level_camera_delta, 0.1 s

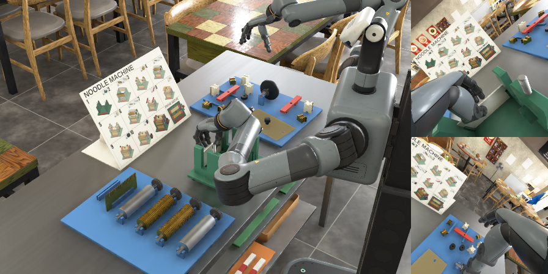R 187 870 1778, 0 100 0, -76 0 64, 96, tips 17 -13 122, 29 106 123, 6 107 125, -18 107 121. L 18 1082 1445, -3 100 4, 77 5 -64, 14, tips 17 -31 123, 25 -62 125, 6 -62 125, -14 -63 121. Base. Camera 1172, 0 59 81, 100 0 0

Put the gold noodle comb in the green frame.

R500500500t500500500 L500475499500500500501t500500500i500500500m500500500r500500500 B500500500
